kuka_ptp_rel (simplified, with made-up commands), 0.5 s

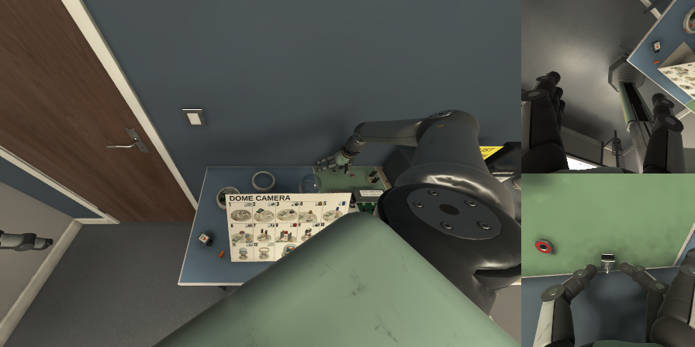R joints 72 76 -115 63 -37 7 28, 434 -719 32, 19 -14 -97, 54 84 -2, 33, tips 0 -26 145, 23 102 129, 0 25 147, -23 102 129. L joints 161 53 -132 128 -84 41 -118, 382 299 467, 0 0 -100, 0 -100 0, 126, tips 0 76 145, 23 -74 147, 0 -74 147, -23 -74 147. Torso joints 860. Base. Camera 120 -41 758, 53 -32 -78, -52 -86 0

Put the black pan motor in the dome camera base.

R: PTP_REL {A1 -1.17, A2 -0.96, A3 -0.10, A4 -1.15, A5 1.04, A6 0.53, A7 0.47}
L: PTP_REL {A1 -0.14, A2 -0.11, A3 -0.04, A4 -0.17, A5 0.06, A6 -0.05, A7 -0.08}
